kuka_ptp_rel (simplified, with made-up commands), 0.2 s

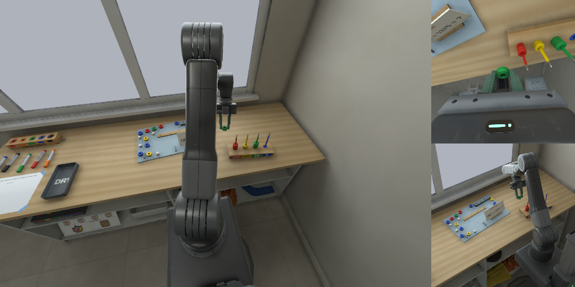R joints 14 50 72 -1 82 -2, 512 -187 179, -41 9 -91, -21 -98 0, 28. Torso joints 485. Base. Head -11 49. Camera -91 -16 764, 64 -13 -75, -20 -98 0

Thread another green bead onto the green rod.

PTP_REL {A1 4.54, A2 0.14, A3 -0.88, A4 -2.43, A5 0.53, A6 -4.93}
GRIP(0.1)
